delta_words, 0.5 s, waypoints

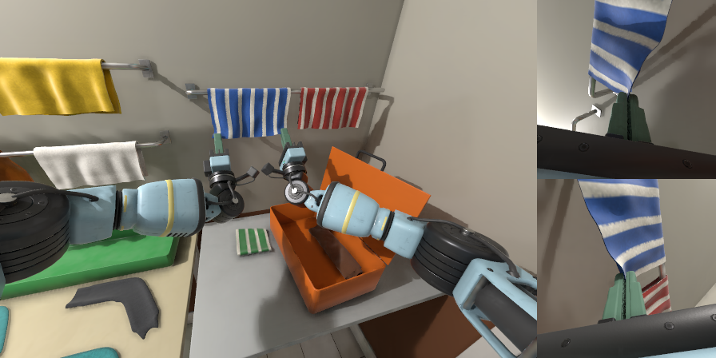R 49 146 573, -18 -61 77, 15 -79 -59, 2. L -149 150 520, -20 -60 77, -16 80 58, 2. Base. Head -5 29. Camera 1348, 0 48 88, 100 0 0

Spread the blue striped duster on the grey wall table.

R right 1 down 1 near 2 tipnear 1 close 1 L right 1 down 1 near 2 tipaway 0 close 2 B500500500
